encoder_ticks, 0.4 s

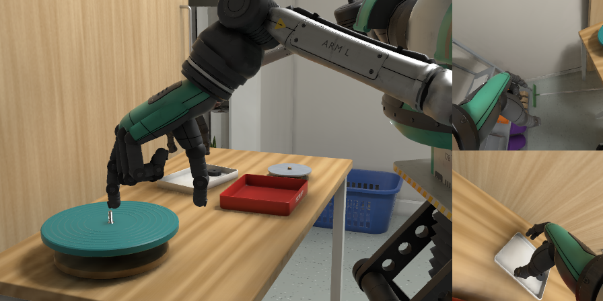R joints 60 93 -78 87 75 -35 32, 442 -604 909, -1 3 -100, 90 -44 -2, 80, tips 15 -1 125, 24 94 125, 6 94 125, -10 40 66, -22 39 59. L joints 50 74 -35 124 63 -78 44, 468 277 1075, 1 -3 -100, -100 0 -1, 54, tips 15 1 125, 15 -94 126, 6 -44 74, -10 -40 66, -21 -39 60. Torso joints 307. Base. Camera 423 933 1292, -5 -97 -25, -100 5 -1
2725,3109,1162,3041,2900,1650,2412,80,15,-1,125,24,94,125,6,94,125,-10,40,66,-22,39,59,2615,2887,1652,3459,2764,1159,2549,54,15,1,125,15,-94,126,6,-44,74,-10,-40,66,-21,-39,60,307,0,0,2048

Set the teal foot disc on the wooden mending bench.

2737,2994,1208,3096,2794,1580,2491,80,15,-1,125,24,94,125,6,94,125,-10,40,66,-21,39,59,2658,2629,1528,3393,2552,1083,2637,55,15,1,124,15,-94,126,6,-44,74,-10,-40,65,-21,-39,60,307,0,0,2048
